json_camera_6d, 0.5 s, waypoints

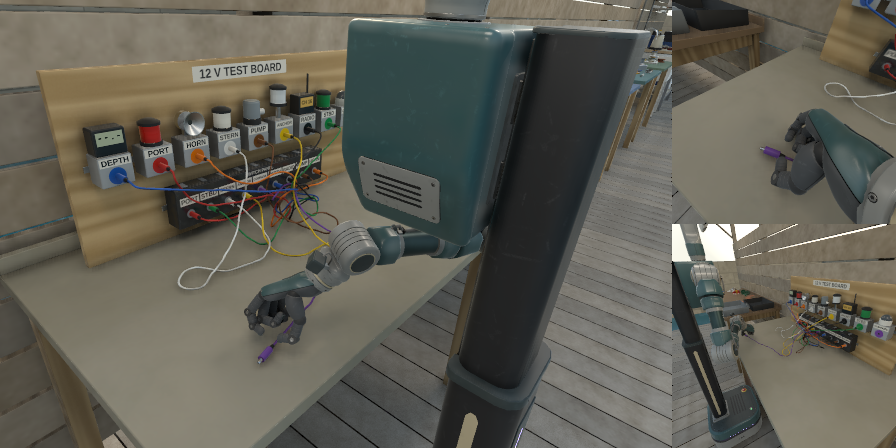R -115 204 754, -23 97 4, -90 -23 36, 14, tips 17 26 106, 17 68 107, 6 43 74, -10 40 66, -21 39 60. Base. Camera 557, 5 -89 -46
{"arm": {"position": [-0.115, 0.204, 0.754], "rotation": [-0.356, -0.045, -0.933, -0.905, -0.232, 0.357], "gripper": 0.014, "thumb": [0.017, 0.026, 0.106], "index": [0.017, 0.068, 0.107], "middle": [0.006, 0.043, 0.074], "ring": [-0.010, 0.040, 0.066], "little": [-0.021, 0.039, 0.060]}, "base": [0.000, 0.000, 0.000]}

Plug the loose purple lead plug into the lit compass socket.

{"arm": {"position": [-0.122, 0.236, 0.757], "rotation": [-0.347, -0.040, -0.937, -0.908, -0.236, 0.347], "gripper": 0.014, "thumb": [0.017, 0.026, 0.106], "index": [0.017, 0.068, 0.107], "middle": [0.006, 0.043, 0.074], "ring": [-0.010, 0.040, 0.066], "little": [-0.021, 0.039, 0.060]}, "base": [0.000, 0.000, 0.000]}
